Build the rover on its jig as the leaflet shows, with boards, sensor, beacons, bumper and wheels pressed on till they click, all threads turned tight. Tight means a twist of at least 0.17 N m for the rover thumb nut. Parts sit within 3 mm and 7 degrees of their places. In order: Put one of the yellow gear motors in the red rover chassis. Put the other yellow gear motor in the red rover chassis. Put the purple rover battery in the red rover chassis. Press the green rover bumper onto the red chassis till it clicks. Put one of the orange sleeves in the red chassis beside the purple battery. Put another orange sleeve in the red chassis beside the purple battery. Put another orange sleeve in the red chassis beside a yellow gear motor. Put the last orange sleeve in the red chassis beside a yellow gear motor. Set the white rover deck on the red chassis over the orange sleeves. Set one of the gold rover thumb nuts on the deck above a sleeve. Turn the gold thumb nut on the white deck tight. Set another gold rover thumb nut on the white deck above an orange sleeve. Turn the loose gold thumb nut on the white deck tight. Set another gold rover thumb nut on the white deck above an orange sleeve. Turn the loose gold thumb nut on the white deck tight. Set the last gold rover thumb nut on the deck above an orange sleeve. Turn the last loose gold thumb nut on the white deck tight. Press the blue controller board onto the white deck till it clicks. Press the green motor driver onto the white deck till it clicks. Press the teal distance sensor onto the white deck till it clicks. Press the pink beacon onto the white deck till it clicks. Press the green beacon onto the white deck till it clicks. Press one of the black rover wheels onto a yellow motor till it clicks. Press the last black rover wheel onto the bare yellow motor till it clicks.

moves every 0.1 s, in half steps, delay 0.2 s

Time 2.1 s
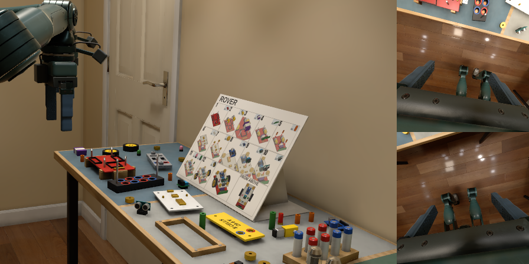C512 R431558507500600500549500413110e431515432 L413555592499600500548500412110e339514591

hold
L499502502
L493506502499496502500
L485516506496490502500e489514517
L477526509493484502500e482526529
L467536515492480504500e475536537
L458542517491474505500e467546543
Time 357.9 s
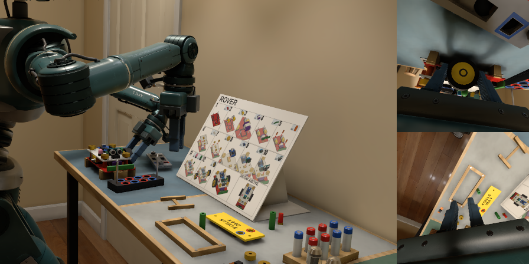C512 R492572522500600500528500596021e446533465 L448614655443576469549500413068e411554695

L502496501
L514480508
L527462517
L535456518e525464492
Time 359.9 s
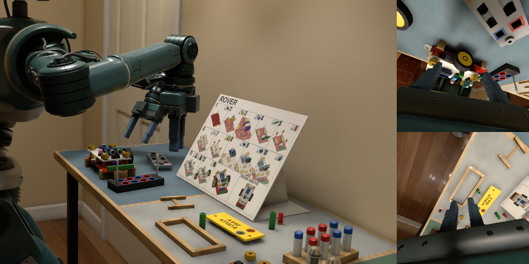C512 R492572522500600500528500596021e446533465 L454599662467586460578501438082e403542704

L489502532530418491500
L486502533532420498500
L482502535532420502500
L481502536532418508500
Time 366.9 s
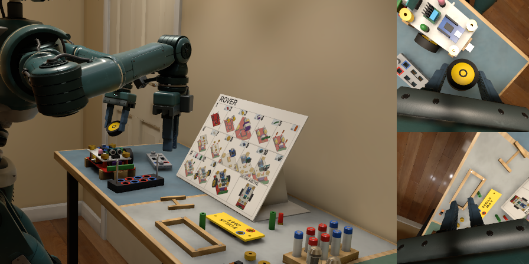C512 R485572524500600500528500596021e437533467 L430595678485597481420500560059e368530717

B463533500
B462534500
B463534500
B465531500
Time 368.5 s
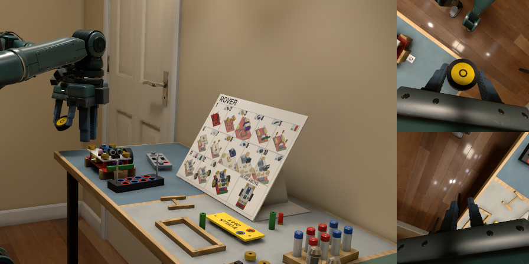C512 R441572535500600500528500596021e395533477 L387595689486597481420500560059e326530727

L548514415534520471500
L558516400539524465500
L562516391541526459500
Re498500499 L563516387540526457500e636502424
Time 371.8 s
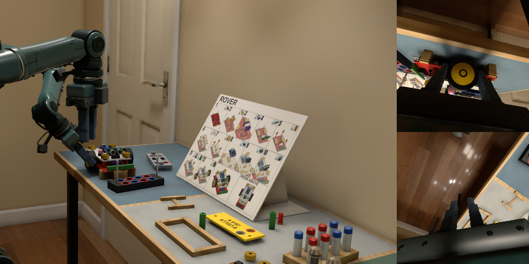C512 R441572535501600500528500596021e395533477 L422614640556577531452499588059e379541690

hold
hold
hold
L524504514
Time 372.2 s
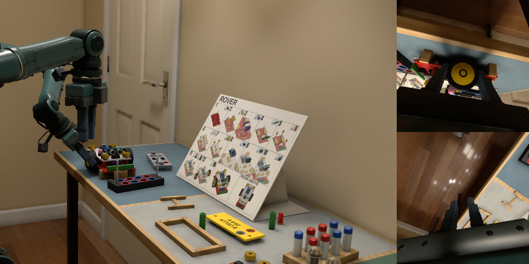C512 R440571535501600500528500596021e395533477 L422614640555578531452499588059e379540690

L517502511
L509502508
L502500504
L497500500
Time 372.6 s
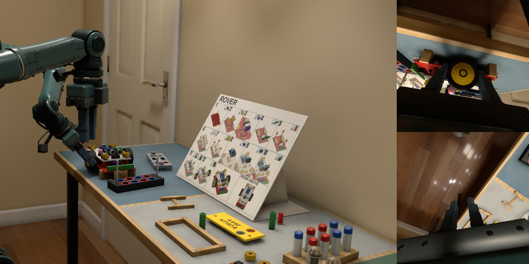C512 R441572535501600500528500596021e395533477 L422614640556577531452499588059e379540690

L494500498
L493500497
hold
hold
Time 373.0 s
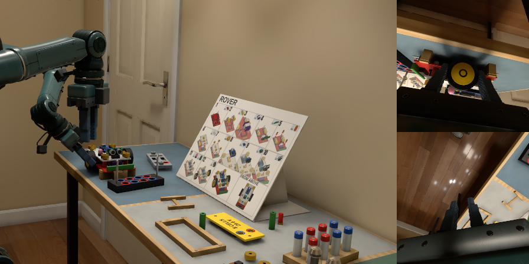C512 R441572535500600500528500596021e395533477 L421614640557576532452499588059e379541690

L500500500
L503500503500500500510
L503500503500500500509
hold
hold
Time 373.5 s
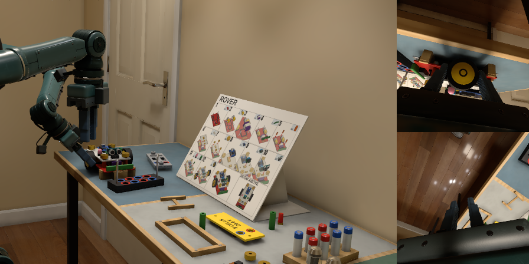C512 R441572535500600500528500596021e395533477 L421614640557576532452499588065e379541690

L498496499
L485480490
L471462485
L467456481
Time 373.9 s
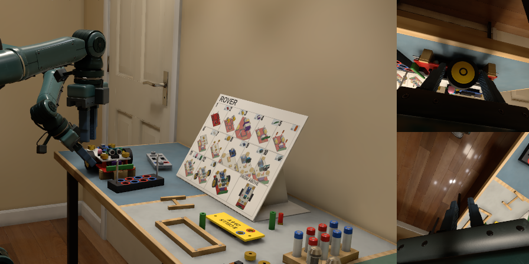C512 R441572535500600500528500596021e395533477 L421613640557576532452499588068e379541690

L470462483
L483478489
Le504490495
hold
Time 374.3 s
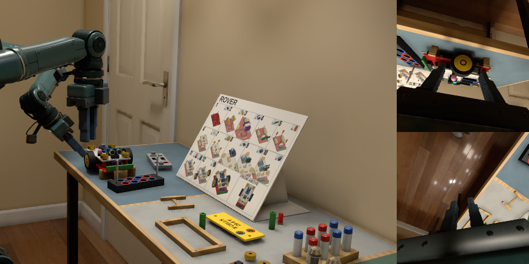C512 R441572535500600500528500596021e395533477 L415605636557576532452500588068e380538689

hold
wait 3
L501500498
hold
hold
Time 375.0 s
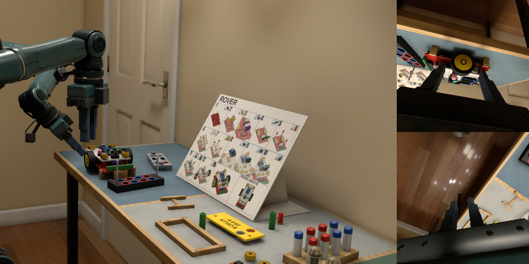C512 R441572535500600500528500596021e395533477 L415605636557576532452499588068e380537689

hold
L492474517500498500500
L484444536500498503500
L474418554498494506500
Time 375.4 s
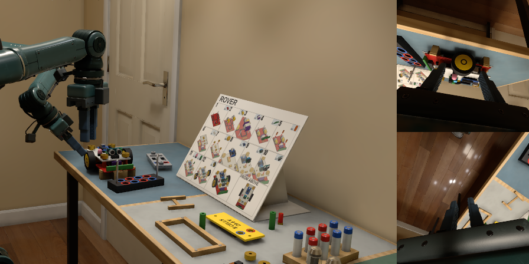C512 R441572535500600500528500596021e395533477 L415604636557576532452499588068e380537689

L466406568494488508500
L456406577490478515500e430436577
L448412584485468521500e418442573
L437428591481462523500e401460574
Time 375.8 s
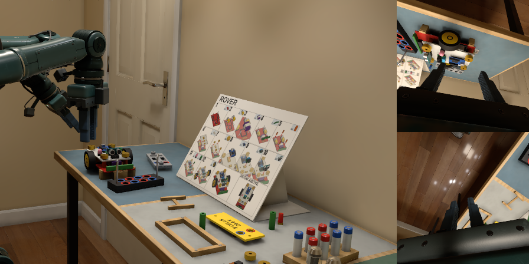C512 R441572535500600500528500596021e395533477 L408586649551579533446500584068e372527701

L428446599478462524500e382480577
L421462604478462521500e364494573
L419474604479464519500e356506561
L416482604479466516500e345516545
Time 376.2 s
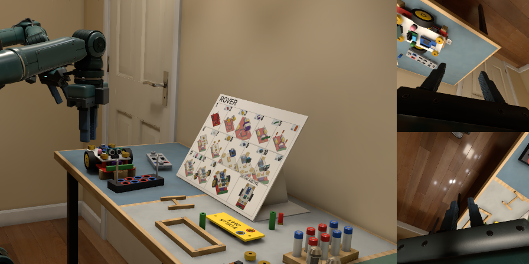C512 R441572535500600500528500596021e395533477 L394572669528591531426500567068e351518717

L416488604479468514500e337522530
L413492602480470512500
L412494599480474512500
L409500596478478511500
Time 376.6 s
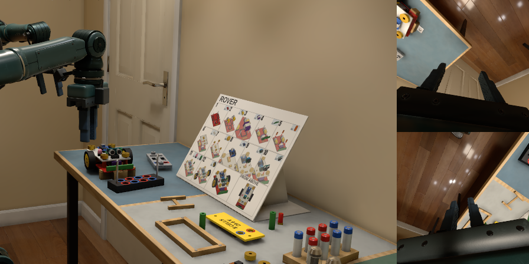C512 R441572535500600500528500596021e395533477 L376568691512597521412501547068e317520728

L407506590477482510500
L403514581481488508500
L408518570488492506500
L424520549495496503500
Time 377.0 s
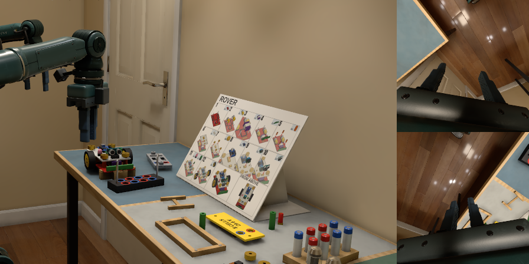C512 R441572535500600500528500596021e395533477 L356569710502600505406501533068e286527724

L444518532497498503500
L470510515
L491504505
hold
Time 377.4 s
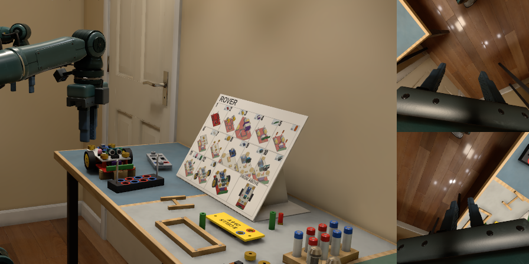C512 R441572535500600500528500596021e395533477 L341573720500600500405500530068e269531714

hold
hold
hold
hold
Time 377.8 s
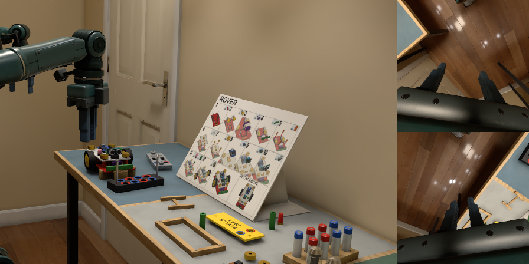C512 R441572535500600500528500596021e395533477 L341573720500600500405500530068e268531714

hold
hold
hold
hold
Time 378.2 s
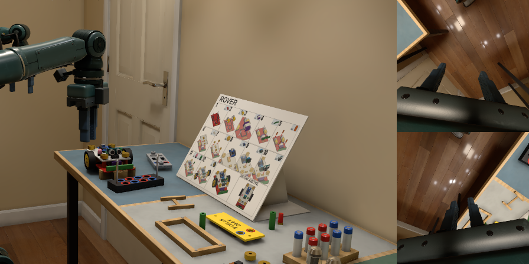C512 R441572535500600500528500596021e395533477 L341573720500600500405500530068e268531714

done
